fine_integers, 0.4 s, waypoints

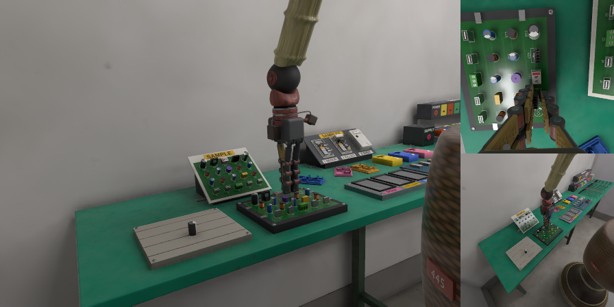R 355 -425 849, 0 0 -100, 49 -87 0, 11. Base. Camera 439 401 1111, 8 -98 -20, -100 -6 -7
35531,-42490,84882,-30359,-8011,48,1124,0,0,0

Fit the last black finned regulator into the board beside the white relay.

35431,-42398,84607,-30360,-8009,45,763,24,0,1
